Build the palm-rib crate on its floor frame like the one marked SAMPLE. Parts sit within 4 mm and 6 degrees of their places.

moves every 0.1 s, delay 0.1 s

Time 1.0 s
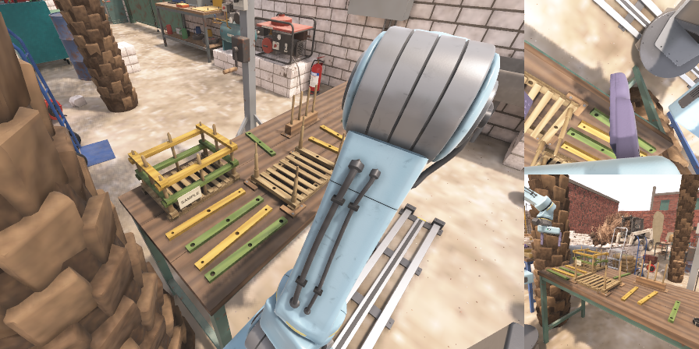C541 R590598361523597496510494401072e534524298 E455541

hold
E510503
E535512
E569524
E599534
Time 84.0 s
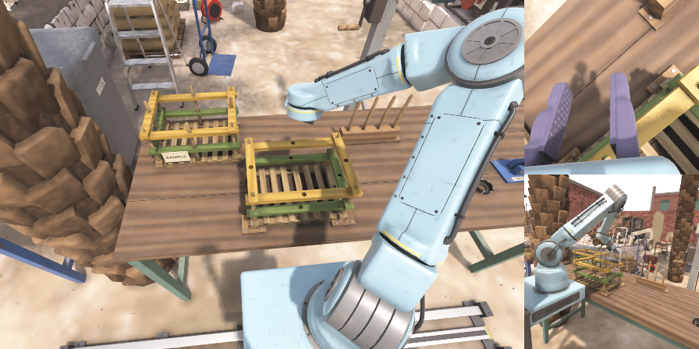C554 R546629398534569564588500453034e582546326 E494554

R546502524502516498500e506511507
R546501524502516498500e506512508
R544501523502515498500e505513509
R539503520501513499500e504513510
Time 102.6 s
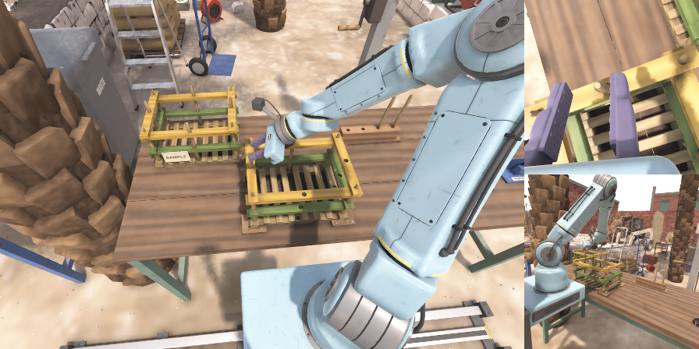C554 R496626360424564510512499599034e573534314 E494554

R548500525500511500500e519501490
R547502524500511500500e520504493
R547503524500511500500
R548503524500511500500
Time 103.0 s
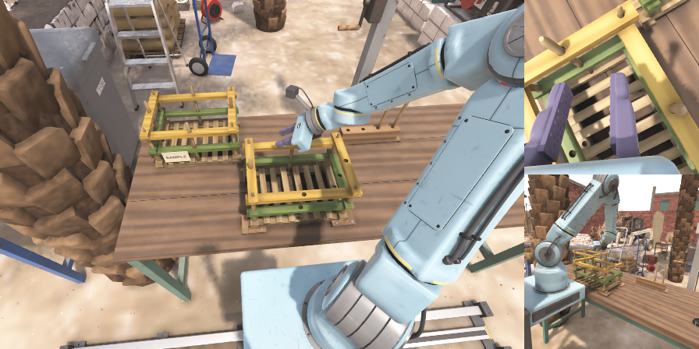C554 R519625370427564523529499596034e580532308 E494554

R549502524500511500500
R548502523500511500500
R547502523500511500500
R547502524500512500500
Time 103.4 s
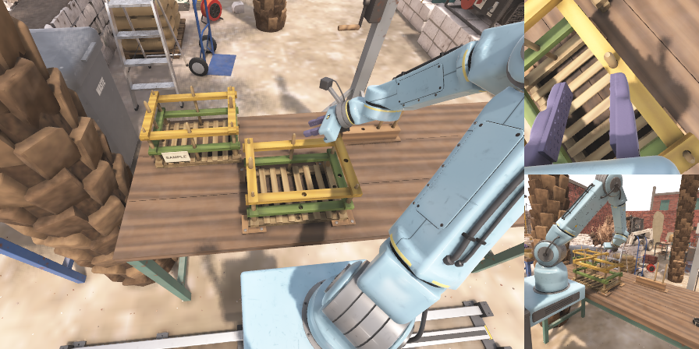C554 R538626379431564533543499590034e586534306 E494554

R548502524500512500500
R548502524500511500500
R548503523500511500500e515511502
R548502523500511499500e515511502
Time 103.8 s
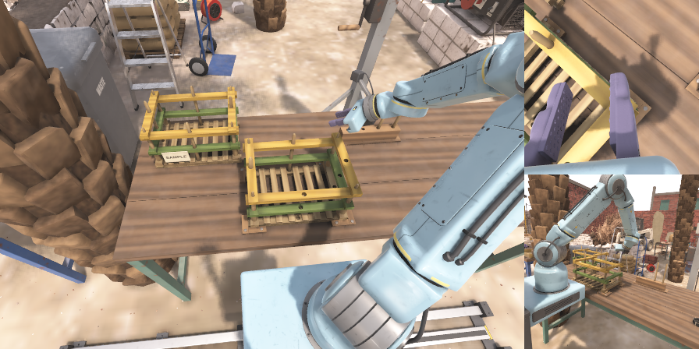C554 R562627390438564546559499581034e592538306 E494554

R549502523500511500500
R549502524500512500500
R549503524500512500500
R548502523501511500500
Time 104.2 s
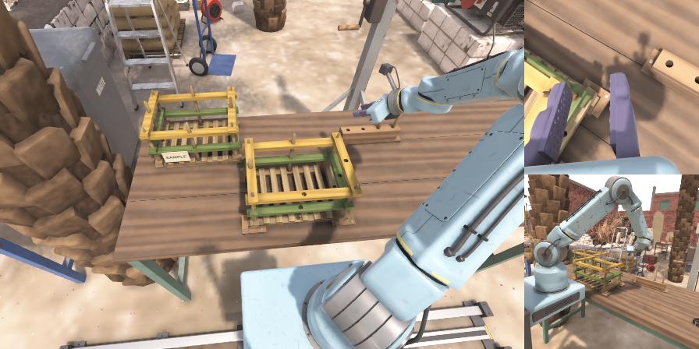C554 R583628400447565555572500569034e598543308 E494554

R548502523501511500500
R549502523500512499500
R548502523500511499500
R547502522500511500500
